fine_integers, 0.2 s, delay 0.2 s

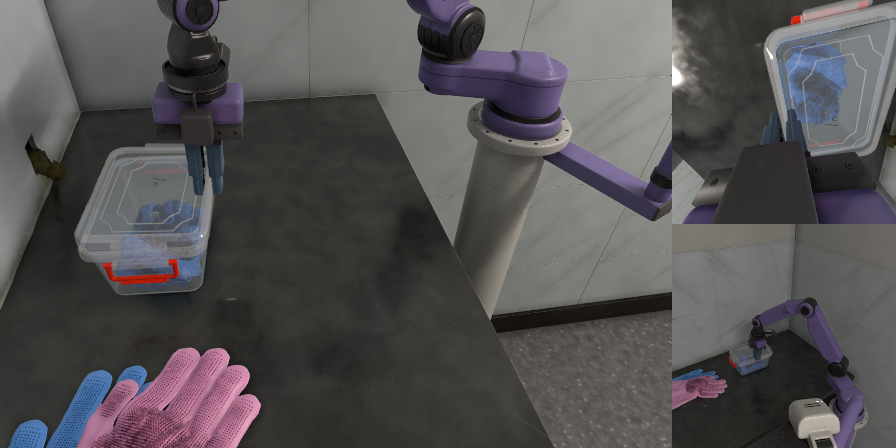R 511 -71 111, 5 0 -100, 88 -47 4, 11. Camera 680 451 495, -44 -62 -65, -83 56 2
51127,-7125,11085,26726,16027,628,1105

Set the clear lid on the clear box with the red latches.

51624,-6982,10790,26743,16036,559,0
